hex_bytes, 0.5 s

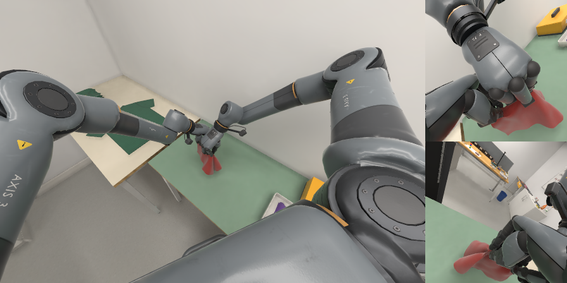R -8 556 380, -2 100 4, -82 1 -57, 0, tips 15 34 123, 24 48 124, 6 46 124, -14 43 56. L -44 558 445, 1 100 0, -82 0 -57, 0, tips 17 -35 123, 24 -49 124, 6 -44 122, -14 -43 56. Base. Camera 739, 0 78 63, 100 0 0

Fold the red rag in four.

7FC7D87F98027FA815FFF8008008008008008008008008008008008008007CB7F57F6803800FFF800800800800800800800800800800800800800800800
